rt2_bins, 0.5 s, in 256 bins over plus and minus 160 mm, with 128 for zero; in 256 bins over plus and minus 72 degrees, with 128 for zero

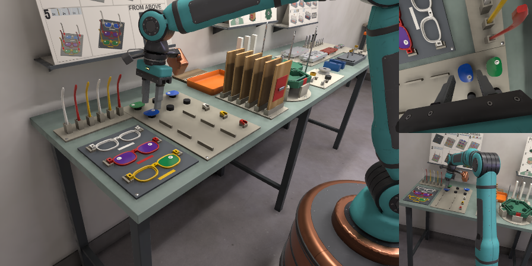R 826 -118 814, 9 11 -99, 76 -65 0, 49. Camera 668 658 1173, 0 -86 -51, -100 -4 6

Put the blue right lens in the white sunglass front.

0 128 130 122 128 128 128 142
